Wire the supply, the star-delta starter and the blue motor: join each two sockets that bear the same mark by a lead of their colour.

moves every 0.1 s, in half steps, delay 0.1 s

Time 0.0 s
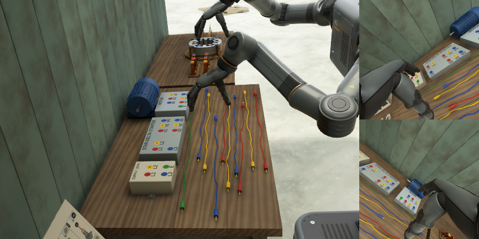C528 R521615642500600500400500506096t517487622i529606624m506607625r482607621e602614695 L511641545500600500600500493096t517513622i529394623m506393625r482393621e588625475

hold
B500500506
B500500521
R500500498 L501500498 B500500540
L501500494 B500500553
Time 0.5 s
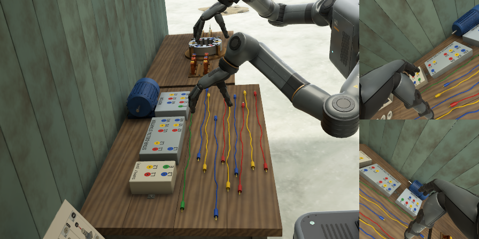C528 R519615638500600500400500503096t517487622i529606624m506607625r482607621e599614694 L512641540500600500600500497096t517513622i529394623m506393625r482393621e591625474

R500498492 B500500553
R501498494 B500500541
R500500502 B500500522
B505500504
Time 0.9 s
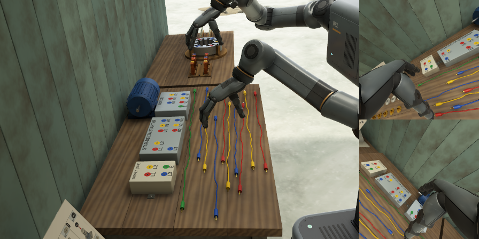C528 R512615615500600501401501488096t517487622i529606623m506607625r482607621e582614684 L519642517500600500599500512096t517513622i529394623m506393625r482393621e608625464

R500500510 L498498509 B517500496
L495502505 B533500497
B545500499
B550500500
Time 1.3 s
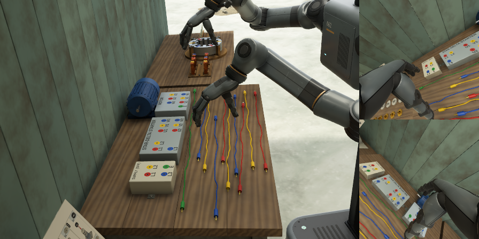C528 R504614616500600500401500488096t517487622i529606623m506607625r482607621e575614682 L511640518499600500599501511096t517513622i529394623m506393625r482393621e601625463

B548500500
B541500501
B528500500
B512500499
